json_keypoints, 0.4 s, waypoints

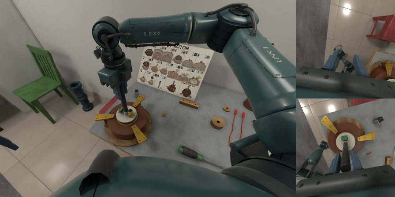R 437 -28 218, 1 0 -100, 71 -71 0, 28. L 331 330 182, 0 0 -100, 71 -70 0, 46. Base. Head -18 46. Camera 106 -25 512, 66 -22 -72, -32 -95 0
{"right": {"points": [435.9, -28.5, 338.2, 419.5, -11.2, 218.2, 453.7, -45.3, 218.3]}, "left": {"points": [330.1, 329.9, 302.4, 354.2, 306.6, 182.5, 307.1, 353.2, 182.3]}, "base": [0.0, 0.0, 0.000], "head": [-0.321, 0.798]}

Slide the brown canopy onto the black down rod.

{"right": {"points": [437.0, -32.0, 402.4, 420.4, -14.8, 282.4, 454.6, -48.9, 282.5]}, "left": {"points": [329.7, 329.8, 302.2, 353.8, 306.5, 182.4, 306.7, 353.1, 182.1]}}
